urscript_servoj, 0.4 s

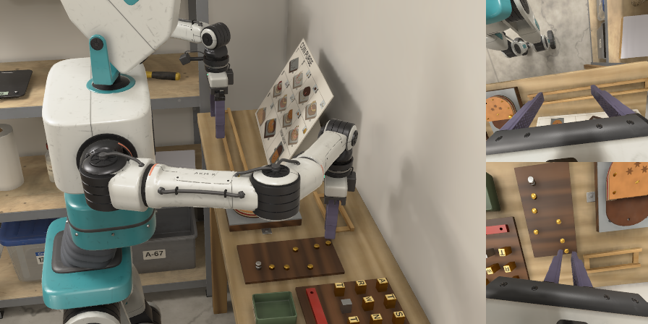R joints 93 24 -97 77 -86 84 -110, 540 -128 53, 0 1 -100, 31 95 0, 22. L joints 109 75 -99 127 100 -95 49, 344 314 127, 0 0 -100, 5 100 0, 120. Torso joints 385. Base. Camera 102 -1215 957, 17 83 -53, 98 -20 0
servoj([1.6161, 0.4276, -1.7001, 1.3399, -1.5012, 1.4694, -1.9234]) # right
rq_move(211) # right
servoj([1.9038, 1.3164, -1.7281, 2.2126, 1.7388, -1.6521, 0.8467]) # left
rq_move(15) # left
set_torso([0.385])
set_base([0.000, 0.000, 0.0000])

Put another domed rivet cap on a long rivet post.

servoj([1.6025, 0.4270, -1.7079, 1.3386, -1.5149, 1.4546, -1.9216]) # right
set_base([0.000, 0.000, -0.0002])
